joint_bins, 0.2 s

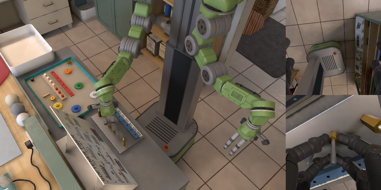R joints -22 7 54 38 137 123 -76, 538 -9 41, 0 0 -100, -57 -82 0, 8, tips 18 -12 146, 18 12 147, -18 4 146, -18 -7 146. L joints 65 -23 84 53 118 150 -144, 245 555 125, 0 0 -100, 96 -29 0, 126, tips 18 74 147, 18 -74 147, -18 -74 147, -18 74 147. Torso joints 788. Base. Camera 975 592 1135, -48 -42 -77, -68 74 2

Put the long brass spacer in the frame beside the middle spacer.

128 128 128 128 128 128 128 15 128 120 131 128 138 132 128 138 132 128 118 132 128 128 128 128 128 128 128 255 128 128 128 128 128 128 128 128 128 128 128 128 128 128 128 128
